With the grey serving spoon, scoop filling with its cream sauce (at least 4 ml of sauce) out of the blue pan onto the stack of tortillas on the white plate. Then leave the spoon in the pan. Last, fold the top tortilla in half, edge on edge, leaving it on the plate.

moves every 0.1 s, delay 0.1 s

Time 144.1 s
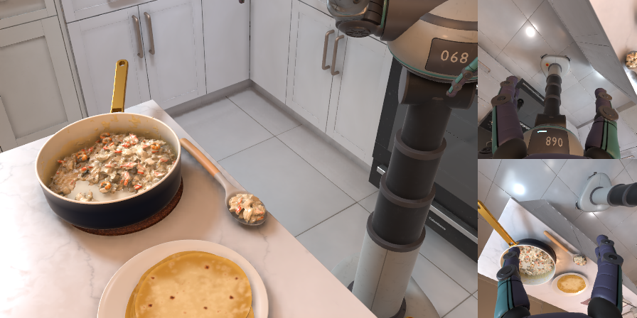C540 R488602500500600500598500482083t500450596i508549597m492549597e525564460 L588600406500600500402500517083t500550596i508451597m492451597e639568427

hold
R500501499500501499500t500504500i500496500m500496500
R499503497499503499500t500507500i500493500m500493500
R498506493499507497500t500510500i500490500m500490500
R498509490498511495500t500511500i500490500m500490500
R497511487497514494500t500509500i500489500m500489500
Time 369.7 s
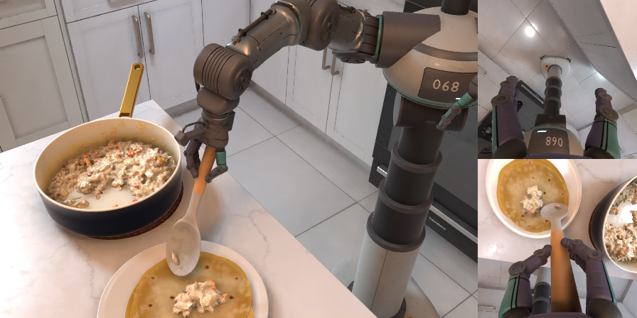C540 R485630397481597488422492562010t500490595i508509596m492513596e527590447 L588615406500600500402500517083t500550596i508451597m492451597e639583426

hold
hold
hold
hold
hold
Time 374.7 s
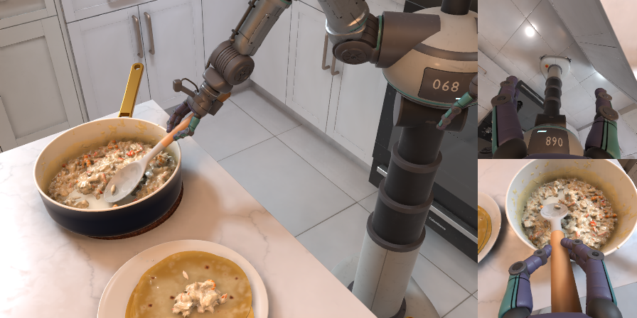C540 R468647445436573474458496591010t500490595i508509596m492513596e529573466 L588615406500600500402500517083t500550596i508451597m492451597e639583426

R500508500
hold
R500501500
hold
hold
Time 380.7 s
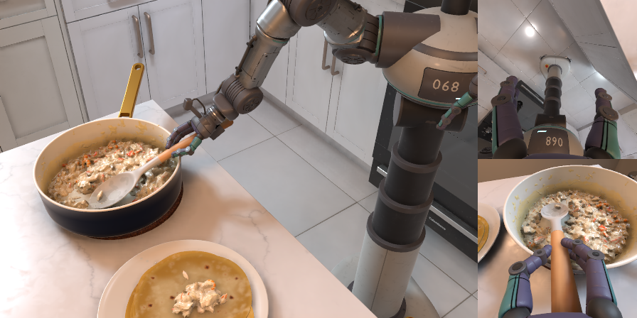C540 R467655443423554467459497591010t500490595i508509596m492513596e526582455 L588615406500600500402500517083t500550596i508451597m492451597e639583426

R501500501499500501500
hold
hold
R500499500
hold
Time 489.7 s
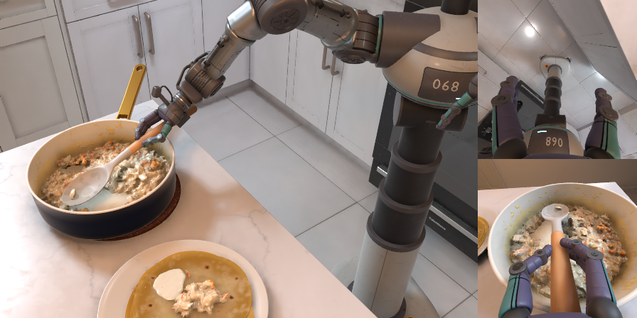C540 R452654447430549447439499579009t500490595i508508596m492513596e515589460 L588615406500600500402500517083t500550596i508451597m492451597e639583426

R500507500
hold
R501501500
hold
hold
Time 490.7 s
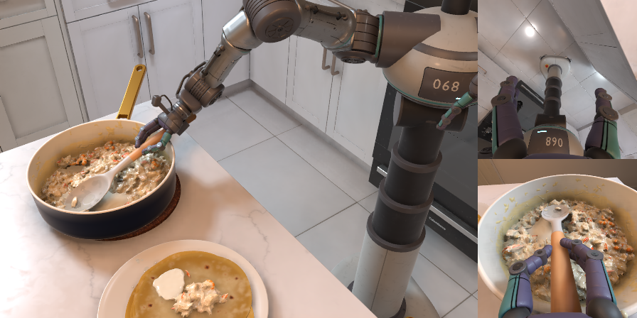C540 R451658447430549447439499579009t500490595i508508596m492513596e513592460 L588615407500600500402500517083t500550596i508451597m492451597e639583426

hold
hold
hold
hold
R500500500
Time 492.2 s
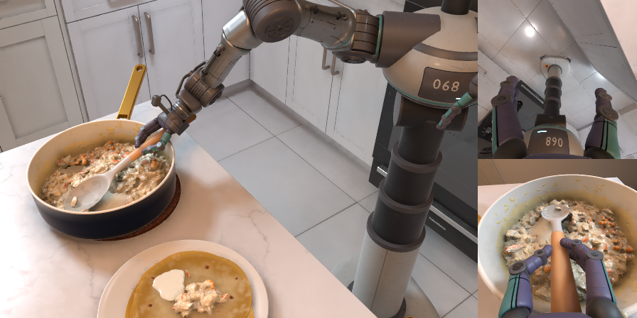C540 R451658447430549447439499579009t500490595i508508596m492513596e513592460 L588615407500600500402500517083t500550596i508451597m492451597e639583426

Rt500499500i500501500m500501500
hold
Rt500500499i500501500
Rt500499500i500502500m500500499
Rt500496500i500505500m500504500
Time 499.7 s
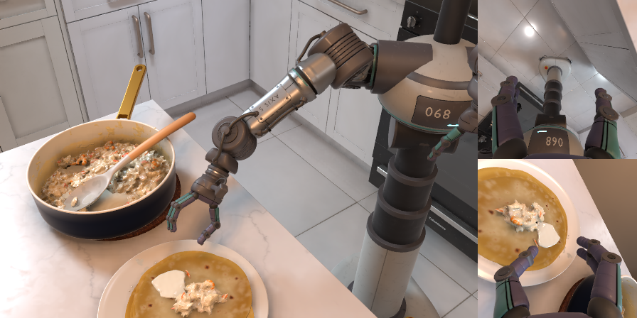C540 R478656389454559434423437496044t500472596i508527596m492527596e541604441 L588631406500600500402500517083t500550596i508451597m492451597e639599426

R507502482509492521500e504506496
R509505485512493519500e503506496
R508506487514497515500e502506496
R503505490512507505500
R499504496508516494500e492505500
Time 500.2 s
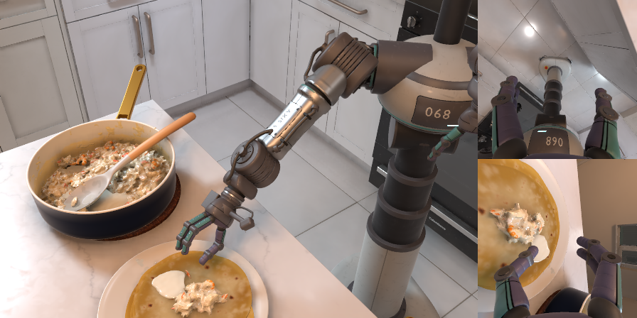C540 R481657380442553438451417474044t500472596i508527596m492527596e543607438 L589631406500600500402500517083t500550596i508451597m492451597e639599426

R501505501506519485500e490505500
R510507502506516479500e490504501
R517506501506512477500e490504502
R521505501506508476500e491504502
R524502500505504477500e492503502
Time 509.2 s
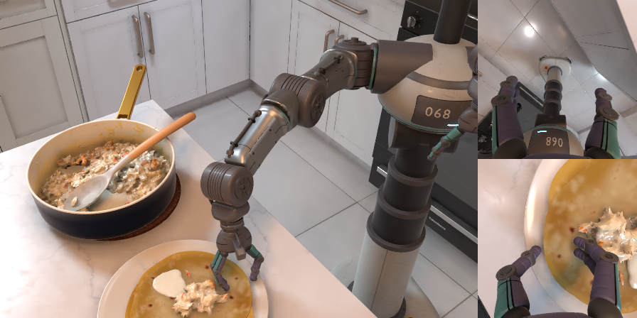C540 R498673380510594466404500471037t500475596i508524596m492524596e524625441 L588631406500600500402500517083t500550596i508451597m492451597e639599426

hold
hold
hold
hold
Rt500495501
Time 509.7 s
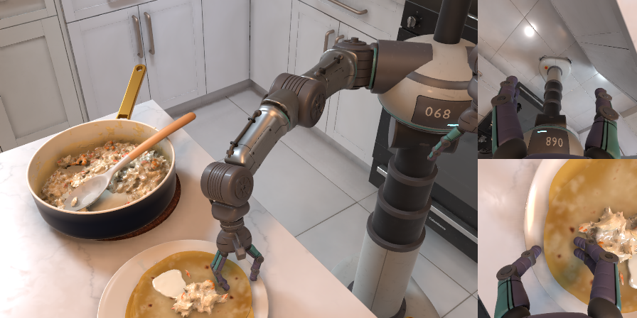C540 R498672380510594466404500471037t500476596i508524596m492524596e524625441 L588631406500600500402500517083t500550596i508451597m492451597e639599426

hold
hold
hold
hold
hold
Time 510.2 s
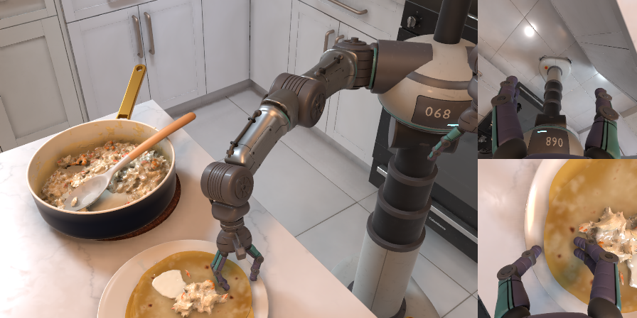C540 R499672380510594466404500471037t500476596i508524596m492524596e524625441 L589631406500600500402500517083t500550596i508451597m492451597e639599426

R501502500499500499500
R501502500499500498500
R500502500499500498500
R500502500499500498500
hold
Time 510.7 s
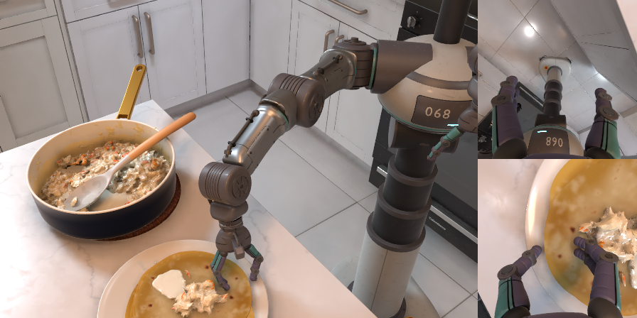C540 R499673380513593465404502471036t500476596i508524596m492524596e524625441 L588631406500600500402500517083t500550596i508451597m492451597e639599426

hold
R501502499500500500500
hold
Rt500495500m500500501
hold
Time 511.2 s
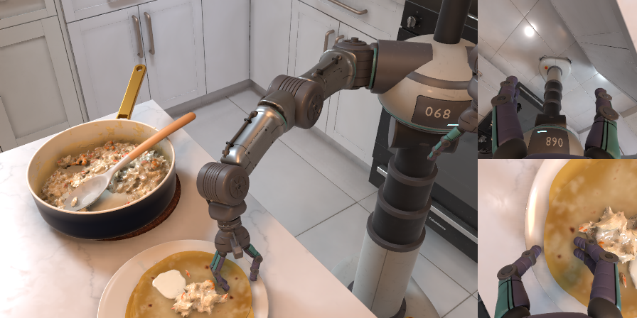C540 R498673380514592464404503471037t500476596i508524596m492523596e523626441 L588631407500600500402500517083t500550596i508451597m492451597e639599426

Rm500501501
hold
hold
hold
hold
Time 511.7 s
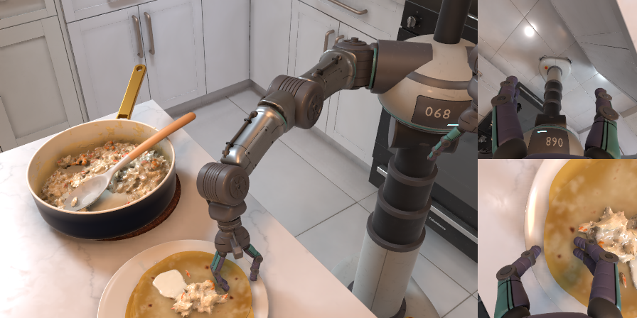C540 R498673380514592464404503471037t500475596i508524596m492523597e523626441 L588631406500600500402500517083t500550596i508451597m492451597e639599426

hold
hold
Rm500502500
Rt500501500i500497500m500497500
R501501500500500499500t500504500i500495500m500495500
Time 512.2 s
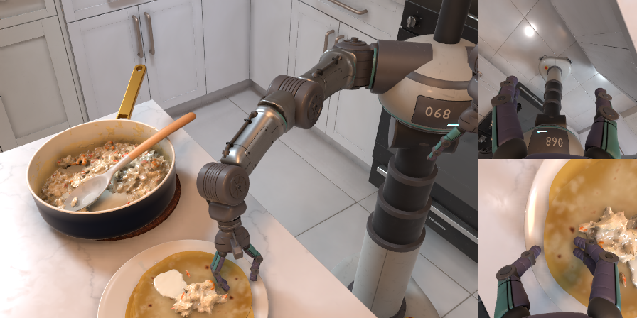C540 R498673380514592464404503471037t500475596i508524596m492523597e523626441 L588631406500600500402500517083t500550596i508451597m492451597e639599426

Rt500505500
Rt500505500i500495500m500495500
R501501500500500501500t500505500m500495500
Rm500495500
R501502500500500501500t500504499i500497500m500495499
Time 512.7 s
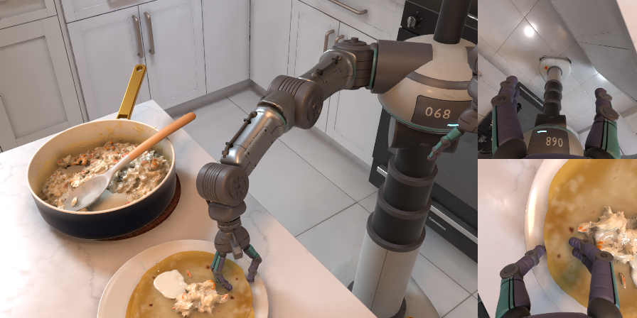C540 R498673380514592464404503471028t500480596i508518596m492522597e523626441 L588631406500600500402500517083t500550596i508451597m492451597e639599426

Rt500510497i500492498m500490498
Rt500516494i500488496m500485496
Ri500489496m500485496
Rt500507497i500494498m500488497
Rt500500501i500499501m500493499
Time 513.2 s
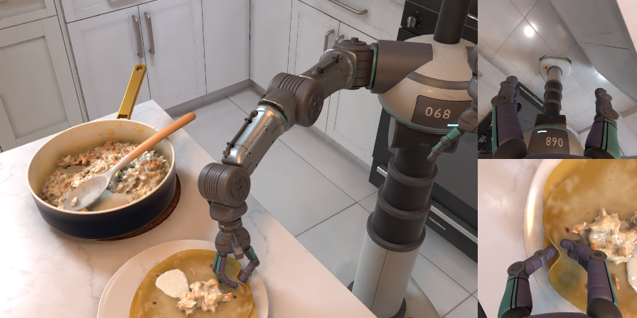C540 R498673380513592464404502471005t500495592i508507593m492515595e523625441 L588631406500600500402500517083t500550596i508451597m492451597e639599426

Rt500496503i500502502m500497500
Rt500495503m500499501
Rt500495503i500502502
Ri500502501m500499501
Rt500497502i500502501m500500501
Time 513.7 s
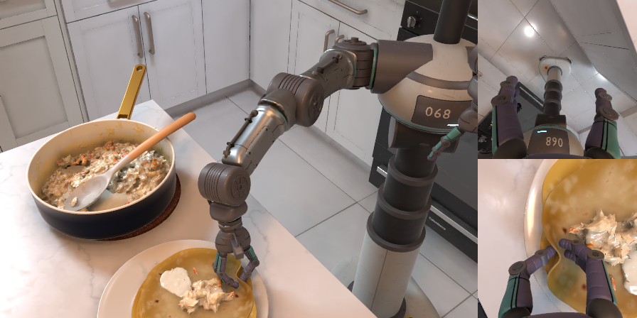C540 R498673380513592464404502471007t500492594i508508595m492512595e523625441 L589631406500600500402500517083t500550596i508451597m492451597e639599426

hold
hold
hold
Rt500499501i500501501
hold
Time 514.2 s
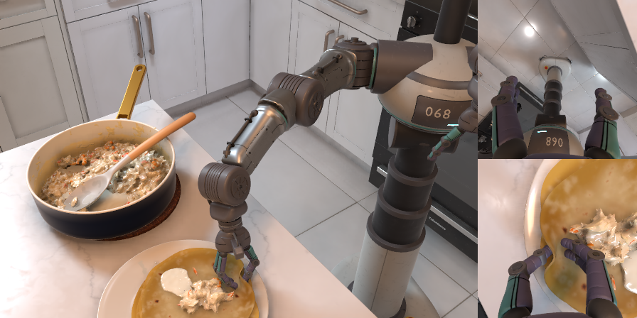C540 R498673380513592464404502471010t500490595i508509596m492512596e523625441 L589631406500600500402500517083t500550596i508451597m492451597e639599426

hold
hold
hold
hold
hold
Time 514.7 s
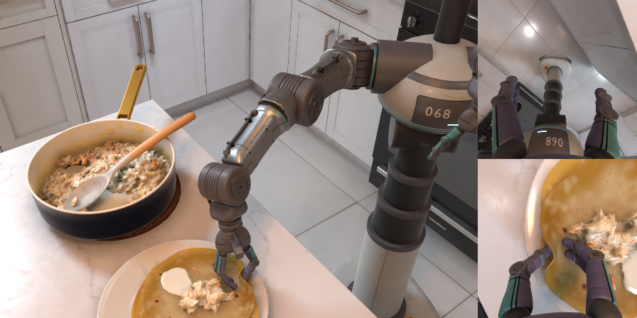C540 R498673380513592464404502471010t500490596i508510597m492512596e523625441 L589631406500600500402500517083t500550596i508451597m492451597e639599426

hold
hold
hold
hold
hold
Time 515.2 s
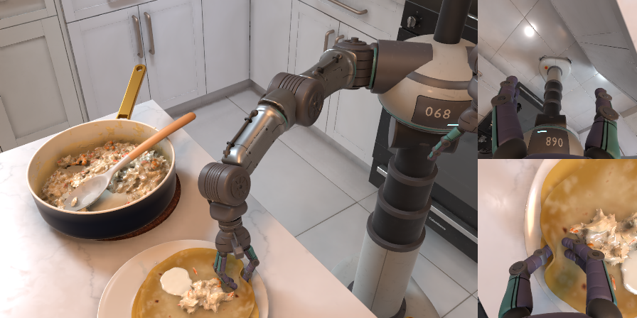C540 R498673380513592464404502471010t500490596i508510597m492512596e523625441 L589631406500600500402500517083t500550596i508451597m492451597e639599426

hold
hold
hold
hold
hold
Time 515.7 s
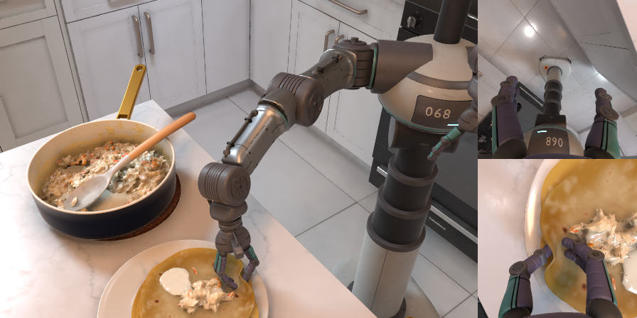C540 R498673380513592464404502471010t500490596i508510597m492512596e523625441 L589631406500600500402500517083t500550596i508451597m492451597e639599426

hold
hold
hold
hold
hold
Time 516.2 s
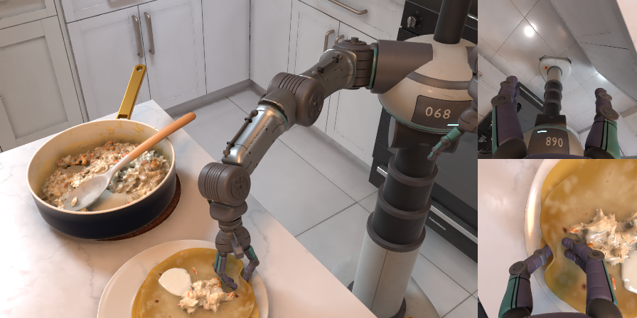C540 R498673380513592464404502471010t500490596i508510597m492512596e523625441 L589631406500600500402500517083t500550596i508451597m492451597e639599426

hold
hold
hold
hold
hold
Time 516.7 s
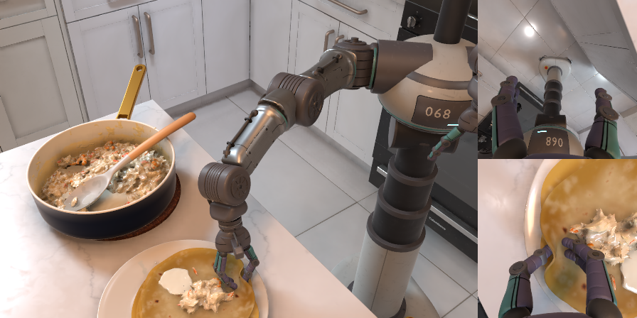C540 R498673380513592464404502471010t500490596i508510597m492512596e523625441 L589631406500600500402500517083t500550596i508451597m492451597e639599426

hold
hold
hold
hold
hold
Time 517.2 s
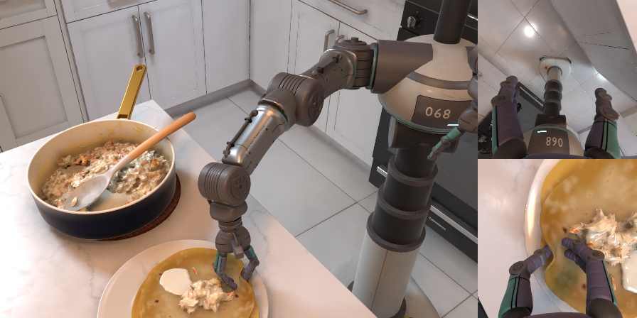C540 R498673380513592464404502471010t500490596i508510597m492512596e523625441 L589631406500600500402500517083t500550596i508451597m492451597e639599426

hold
hold
hold
hold
hold
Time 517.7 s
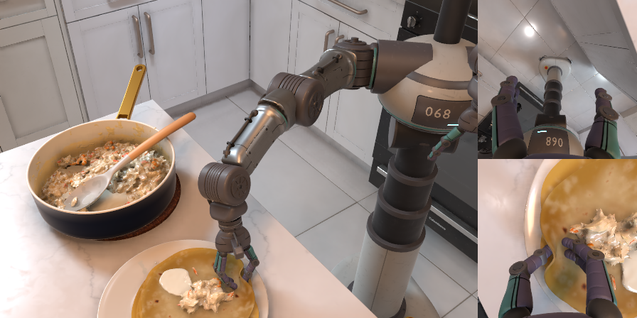C540 R498673380513592464404502471010t500490596i508510597m492512596e523625441 L589631406500600500402500517083t500550596i508451597m492451597e639599426

hold
hold
hold
hold
hold
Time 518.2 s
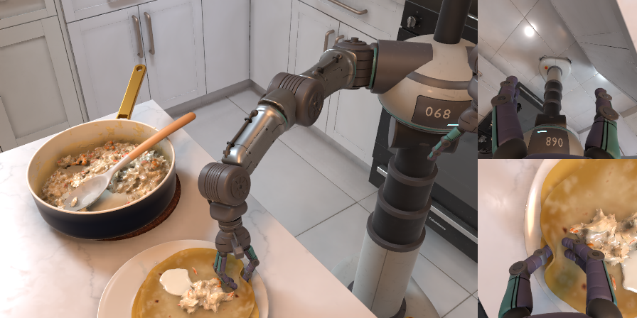C540 R498673380513592464404502471010t500490596i508510597m492512596e523625441 L589631406500600500402500517083t500550596i508451597m492451597e639599426

hold
hold
hold
hold
R501501500t500501500i500498500m500498501
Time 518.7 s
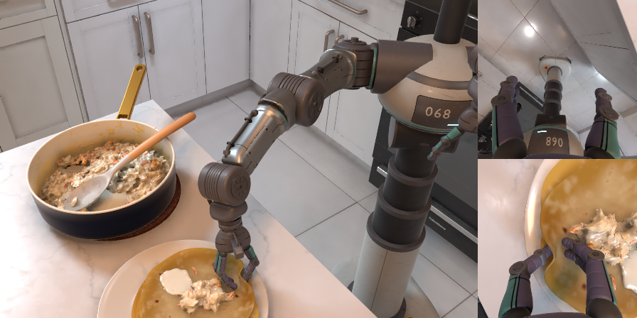C540 R498673380513592464404502471010t500490596i508510597m492512596e523625441 L589631406500600500402500517083t500550596i508451597m492451597e639599426

R501500500t500505498i500495498m500495499
Rt500510496i500491497m500491498
R501500500t500512494i500490495m500489496
Ri500492497m500489497
Rm500490497
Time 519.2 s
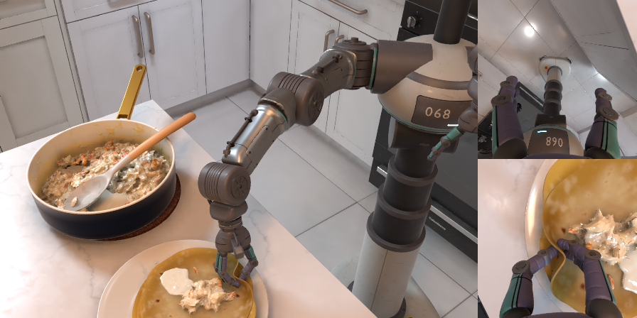C540 R499673380513592464404502471000t500496593i508505595m492510596e523625441 L588631406500600500402500517083t500550596i508451597m492451597e639599426

Rm500493498
Rt500507497i500493497
hold
Rm500493497
Ri500492497
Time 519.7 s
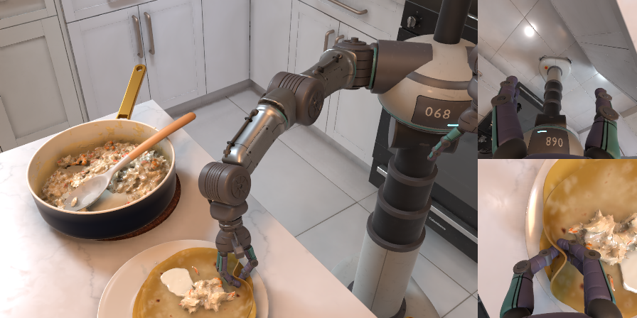C540 R499673380513592464404502471000t500497593i508505595m492507595e524625441 L588631406500600500402500517083t500550596i508451597m492451597e639599426

Rt500507496m500492497
hold
hold
Rt500508496
hold
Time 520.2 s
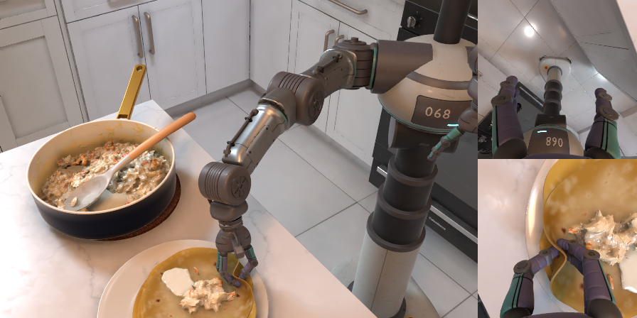C540 R499673380513592464404502471000t500497593i508505596m492507595e524625441 L588631406500600500402500517083t500550596i508451597m492451597e639599426

hold
Ri500491496
hold
hold
hold
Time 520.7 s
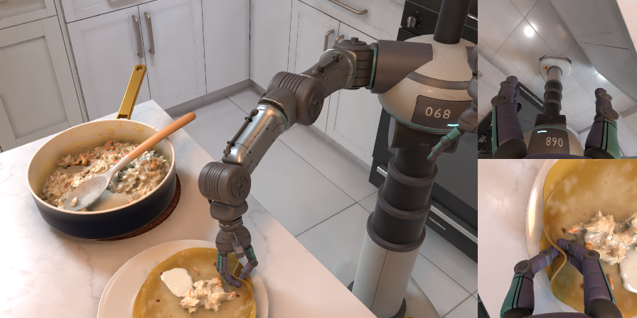C540 R499672380513592464404502471000t500497594i508505596m492507595e524625441 L588631406500600500402500517083t500550596i508451597m492451597e639599426

hold
R500499500
R499497500500501501500
R498494501499502502500
R497491502499502503500m500492497
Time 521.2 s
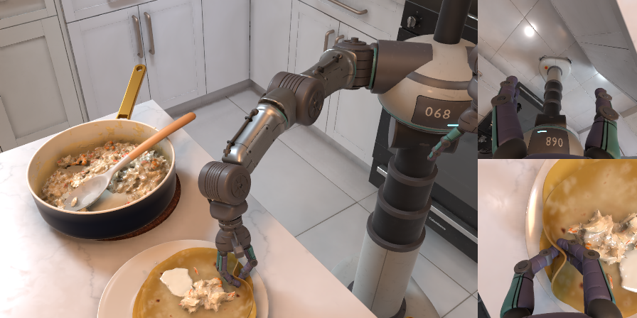C540 R498672380512593464404501471000t500497594i508505596m492506595e524624441 L588631406500600500402500517083t500550596i508451597m492451597e639599426

R495489502499503504500
R495489501499504504500
R494488501499504503500
R494488501499505502500
R493488501499506502500
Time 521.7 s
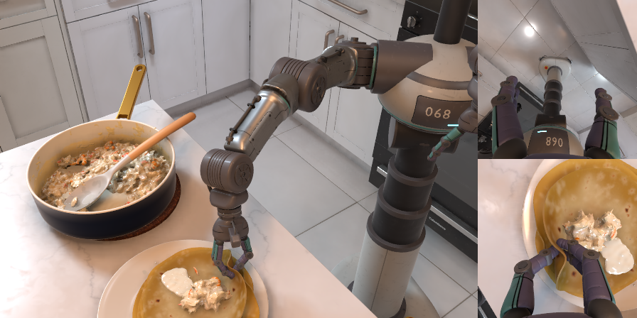C540 R496667380504592462403495477000t500497594i508504596m492506596e524618443 L588631406500600500402500517083t500550596i508451597m492451597e639599426

R494490501499505501500
R496492501500504501500
R497495501500503500500
hold
hold
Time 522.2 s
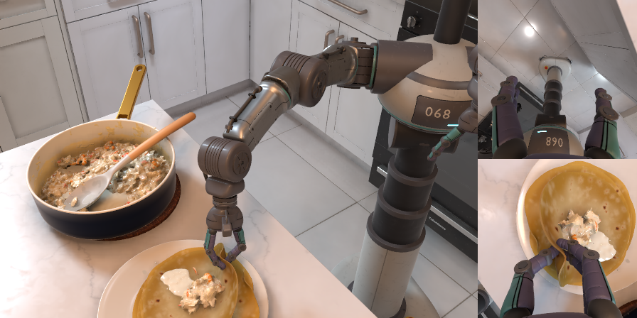C540 R493662381499592461401493486000t500497594i508504596m492506596e524616443 L588631406500600500402500517083t500550596i508451597m492451597e639599426

hold
hold
hold
hold
hold
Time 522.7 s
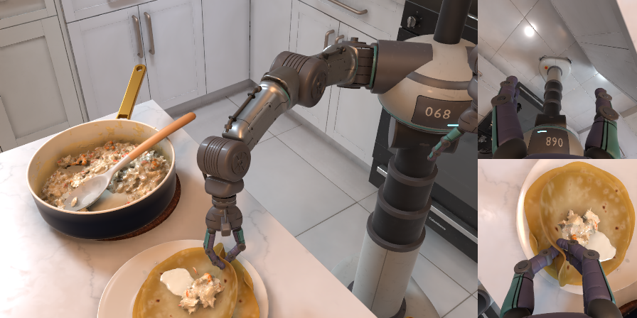C540 R493662381499592460401493486000t500497594i508504596m492506596e524616443 L588631406500600500402500517083t500550596i508451597m492451597e639599426

hold
hold
hold
hold
hold
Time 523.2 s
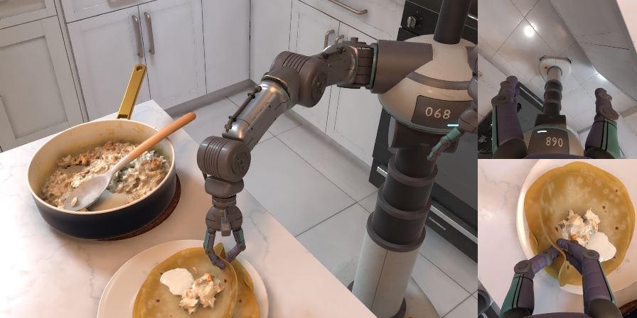C540 R493662381499592460401493486000t500497594i508504596m492506596e524616443 L588631406500600500402500517083t500550596i508451597m492451597e639599426

hold
R499498501499501500500
R497497501499502500500
R494495501498504499500
R492494501497506499500
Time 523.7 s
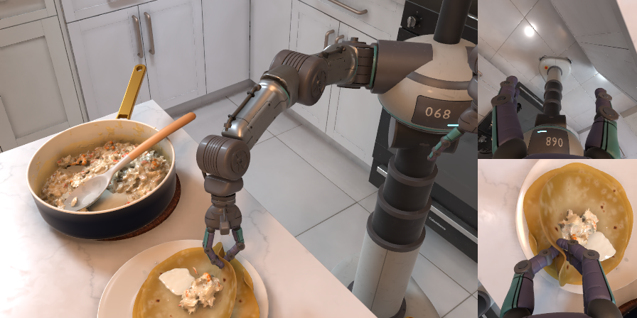C540 R492661381499592460401493488000t500497594i508504596m492506596e524615444 L588631406500600500402500517083t500550596i508451597m492451597e639599426

R490492502496508499500
R489492502495508498500
R488493502494508497500
R487495502494508498500
R487498502494508498500
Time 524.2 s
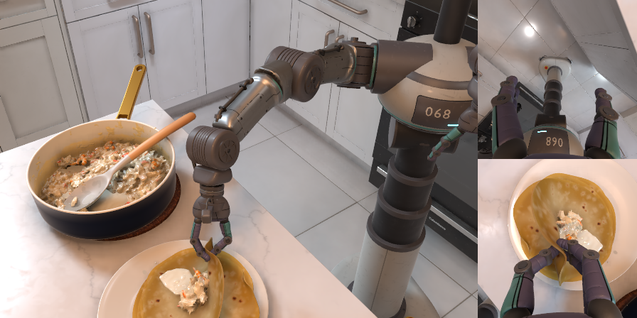C540 R487658381496588453400497502000t500497594i508504596m492506596e522615446 L588631406500600500402500517083t500550596i508451597m492451597e639599426

R487500502493508497500
R487500502493507497500
R489500502495505498500
R493501501496504499500
R496500500
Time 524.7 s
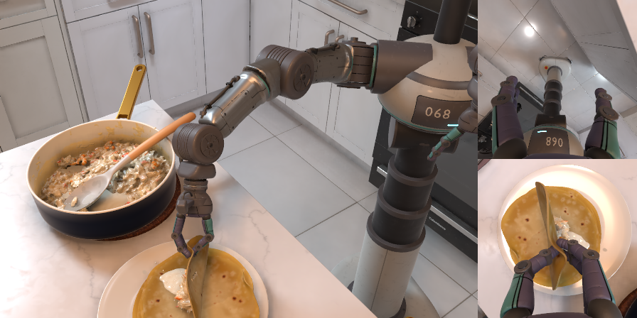C540 R479657382493582444401502515000t500497594i508504596m492506596e518616448 L588631406500600500402500517083t500550596i508451597m492451597e639599426

R498500500499501500500
hold
hold
hold
hold
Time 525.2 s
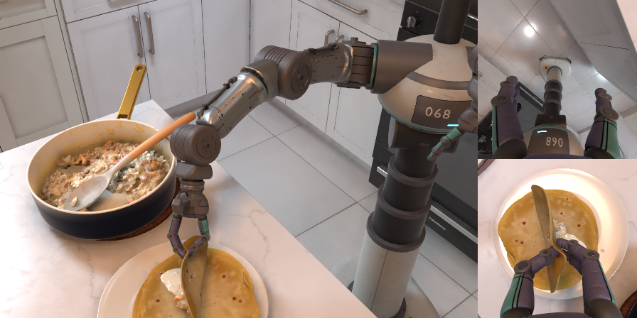C540 R478658382492581442402503517000t500497594i508504596m492505596e518616449 L588631406500600500402500517083t500550596i508451597m492451597e639599426

hold
hold
hold
hold
hold
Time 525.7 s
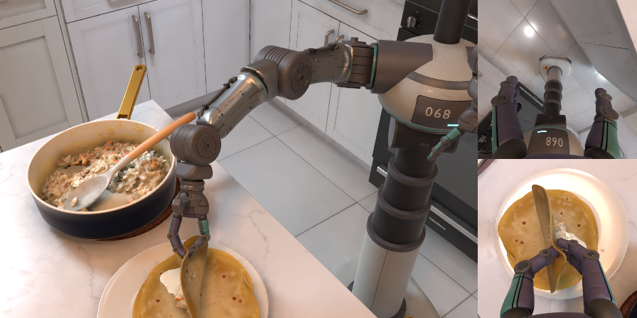C540 R478658382492581442402503517000t500497594i508504596m492505596e518616449 L588631406500600500402500517083t500550596i508451597m492451597e639599426

hold
hold
hold
hold
R498500501499501499500
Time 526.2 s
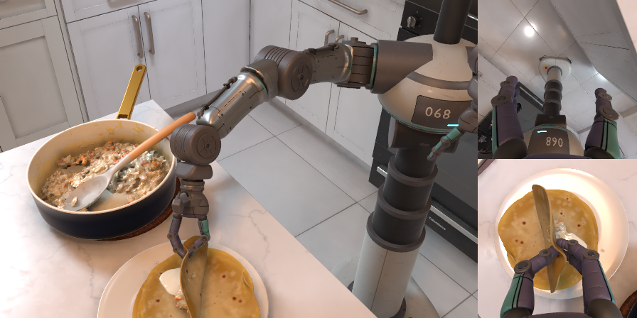C540 R478658382492581442402503517000t500497594i508504596m492505596e518616449 L588631406500600500402500517083t500550596i508451597m492451597e639599426

R497502501498501499500
R494504500496502499500
R492505500495503499500
R490507500494504499500
R489508501493504499500
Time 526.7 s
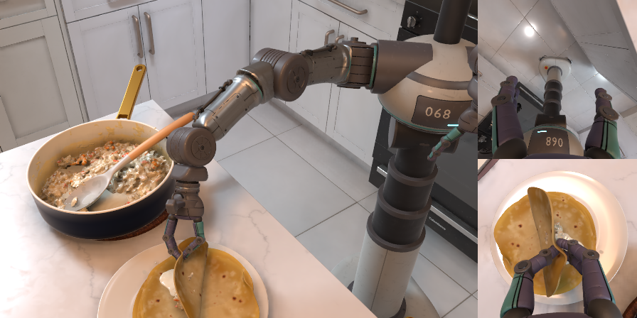C540 R476659382492578438402505520000t500497594i508504596m492505596e516618450 L588631406500600500402500517083t500550596i508451597m492451597e639599426

R490508501493504499500
R492509501494503499500
R493509500494503499500
R493510500494503499500
R494509501495503499500
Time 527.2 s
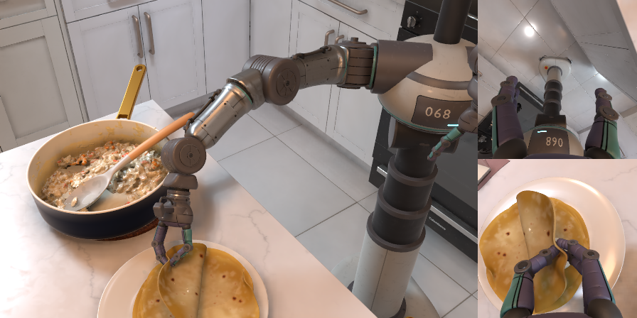C540 R471664382489570429404510526000t500497594i508504596m492505596e513622452 L588631406500600500402500517083t500550596i508451597m492451597e639599426

R495508501496502499500
R497505500497502500500
R498503500498501500500
hold
hold
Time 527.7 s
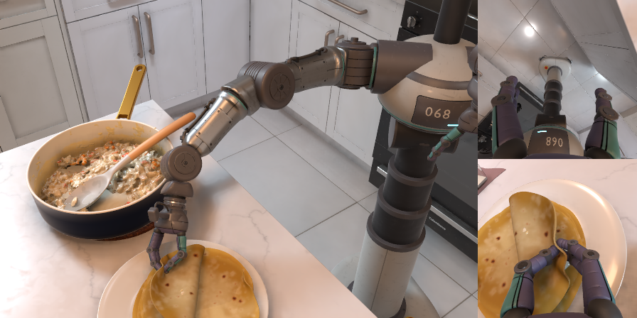C540 R468668382487565425405513529000t500497594i508504596m492505596e511625453 L588631406500600500402500517083t500550596i508451597m492451597e639599426

hold
hold
hold
hold
hold
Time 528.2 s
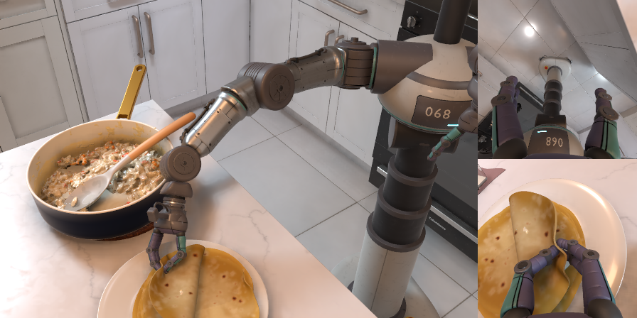C540 R468668382487565425405514529000t500497594i508504596m492505596e511625453 L588631406500600500402500517083t500550596i508451597m492451597e639599426

hold
hold
hold
hold
hold
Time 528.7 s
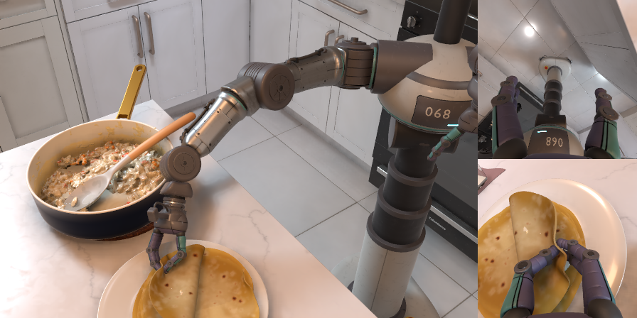C540 R468668382487565425405514529000t500497594i508504596m492505596e511625453 L588631406500600500402500517083t500550596i508451597m492451597e639599426

hold
hold
hold
hold
R500501500
